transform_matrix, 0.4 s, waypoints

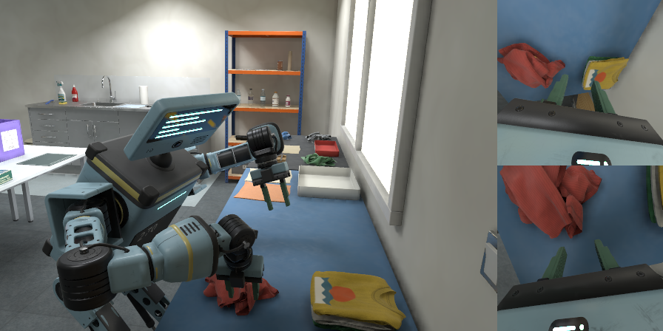R 499 -186 91, -2 32 -95, 98 18 4, 54. L 511 70 244, 36 -17 -92, 93 11 35, 45. Base. Camera 797 -953 662, -34 90 -27, 93 36 2
right matrix: -0.187 0.982 -0.020 0.499 0.929 0.184 0.321 -0.186 0.319 0.042 -0.947 0.091; gripper: 0.054
left matrix: -0.046 0.930 0.365 0.511 0.979 0.115 -0.168 0.070 -0.198 0.349 -0.916 0.244; gripper: 0.045
base: 0.000 0.000 0.000

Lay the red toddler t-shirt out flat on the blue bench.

right matrix: -0.182 0.981 -0.064 0.491 0.923 0.193 0.332 -0.162 0.338 0.001 -0.941 0.014
left matrix: -0.046 0.930 0.364 0.511 0.979 0.114 -0.169 0.070 -0.198 0.349 -0.916 0.243
